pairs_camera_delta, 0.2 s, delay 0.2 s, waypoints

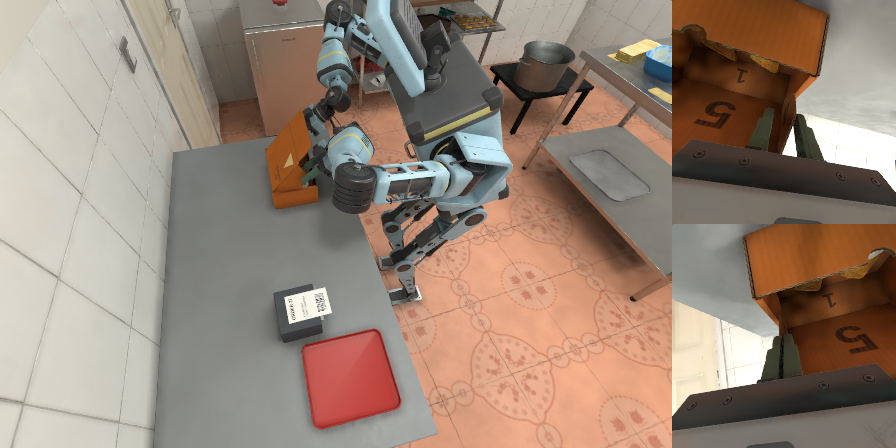R -154 -323 1210, -78 50 39, 19 77 -60, 2. L -106 -163 1091, -78 51 38, 26 80 -54, 29. Base. Camera 911, -1 -59 -81

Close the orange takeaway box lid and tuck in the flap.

R: position x=-1 y=+1 z=+2 rotation rx=+0.5 ry=+0.4 rz=-0.3 grip=-2 | L: position x=+27 y=-3 z=-28 rotation rx=-3.7 ry=+8.9 rz=+6.3 grip=+34 | base forward=-1 left=+0 turn_left=+0.0
